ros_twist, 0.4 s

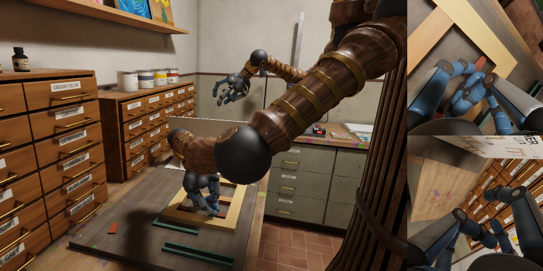R 586 -392 1207, 59 -17 -79, 76 -22 61, 6, tips 0 34 122, 35 0 179, 0 60 179, -35 0 179. L 495 127 910, -47 0 -88, -88 0 47, 0, tips 0 -33 117, 13 0 177, 0 5 156, -13 0 177. Base. Camera 331 886 1423, 26 -92 -29, -96 -28 2

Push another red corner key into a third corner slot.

right_twist: {linear: {x: 0.000, y: 0.000, z: 0.000}, angular: {x: 0.00, y: 0.00, z: 0.00}}
right_gripper: {position: 0.006}
right_thumb: {thumb_x: 0.000, thumb_y: 0.000, thumb_z: 0.000}
right_index: {index_x: 0.000, index_y: 0.000, index_z: 0.000}
right_middle: {middle_x: 0.000, middle_y: 0.000, middle_z: 0.000}
right_ring: {ring_x: 0.000, ring_y: 0.000, ring_z: 0.000}
left_twist: {linear: {x: -0.020, y: -0.001, z: 0.000}, angular: {x: 0.00, y: 0.00, z: 0.00}}
left_gripper: {position: 0.000}
left_thumb: {thumb_x: 0.000, thumb_y: 0.000, thumb_z: 0.000}
left_index: {index_x: 0.000, index_y: 0.000, index_z: 0.000}
left_middle: {middle_x: 0.000, middle_y: 0.000, middle_z: 0.000}
left_ring: {ring_x: 0.000, ring_y: 0.000, ring_z: 0.000}
cmd_vel: {linear: {x: 0.000, y: 0.000}, angular: {z: 0.000}}
